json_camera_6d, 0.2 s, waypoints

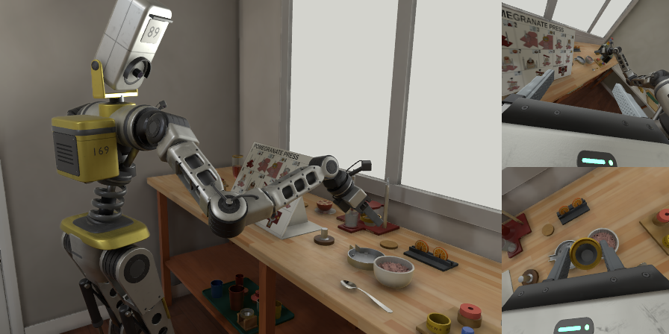R 330 137 1093, 69 65 32, 24 22 -95, 54. L -273 -137 1529, 86 31 -39, -36 -17 -92, 110. Base. Camera 551, 0 -98 -22
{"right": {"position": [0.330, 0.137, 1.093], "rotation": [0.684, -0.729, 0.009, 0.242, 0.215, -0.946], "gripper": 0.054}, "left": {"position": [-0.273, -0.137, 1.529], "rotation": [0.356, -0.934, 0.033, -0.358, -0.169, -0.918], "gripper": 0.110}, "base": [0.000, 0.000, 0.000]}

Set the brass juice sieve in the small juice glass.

{"right": {"position": [0.331, 0.137, 1.096], "rotation": [0.686, -0.728, 0.012, 0.241, 0.212, -0.947], "gripper": 0.048}, "left": {"position": [-0.273, -0.135, 1.533], "rotation": [0.357, -0.933, 0.036, -0.358, -0.172, -0.918], "gripper": 0.110}, "base": [0.042, 0.002, 0.085]}
